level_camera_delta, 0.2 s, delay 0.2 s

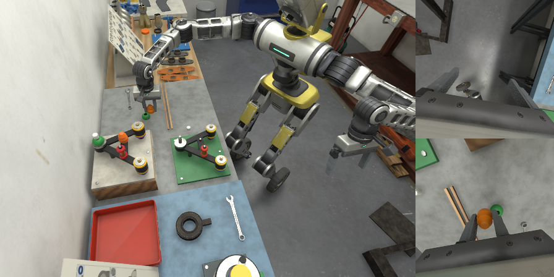R -237 765 787, 0 100 0, -99 0 -15, 32. L 461 628 402, 6 97 -25, -98 0 -22, 110. Base. Camera 836, 3 78 63, 100 -3 0

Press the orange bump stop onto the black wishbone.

R581483441500507500490 L500500500 B500500500
